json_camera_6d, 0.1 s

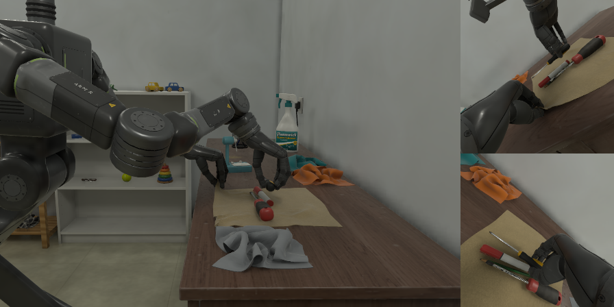R 101 75 952, -1 98 18, 100 0 10, 15, tips 16 31 125, 21 61 126, 4 62 125, -13 61 122, -28 57 109. L -33 88 1078, 33 93 18, -94 33 3, 0, tips 15 -42 125, 21 -54 127, 3 -48 126, -13 -47 122, -27 -49 110. Base. Camera 1108, 1 -98 -18
{"right": {"position": [0.101, 0.075, 0.952], "rotation": [-0.097, -0.179, 0.979, 0.995, -0.005, 0.098], "gripper": 0.015, "thumb": [0.016, 0.031, 0.125], "index": [0.021, 0.061, 0.126], "middle": [0.004, 0.062, 0.125], "ring": [-0.013, 0.061, 0.122], "little": [-0.028, 0.057, 0.109]}, "left": {"position": [-0.033, 0.088, 1.078], "rotation": [0.034, 0.180, -0.983, -0.942, 0.333, 0.028], "gripper": 0.000, "thumb": [0.015, -0.042, 0.125], "index": [0.021, -0.054, 0.127], "middle": [0.003, -0.048, 0.126], "ring": [-0.013, -0.047, 0.122], "little": [-0.027, -0.049, 0.110]}, "base": [0.000, 0.000, 0.000]}

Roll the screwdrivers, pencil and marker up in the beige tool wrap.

{"right": {"position": [0.090, 0.080, 0.957], "rotation": [-0.115, -0.182, 0.977, 0.993, 0.001, 0.117], "gripper": 0.001, "thumb": [0.018, 0.053, 0.117], "index": [0.020, 0.047, 0.122], "middle": [0.004, 0.057, 0.123], "ring": [-0.012, 0.058, 0.121], "little": [-0.028, 0.057, 0.109]}, "left": {"position": [-0.033, 0.088, 1.078], "rotation": [0.034, 0.181, -0.983, -0.942, 0.334, 0.028], "gripper": 0.000, "thumb": [0.017, -0.064, 0.116], "index": [0.020, -0.040, 0.120], "middle": [0.004, -0.041, 0.122], "ring": [-0.013, -0.048, 0.122], "little": [-0.027, -0.049, 0.110]}, "base": [0.000, 0.000, 0.000]}
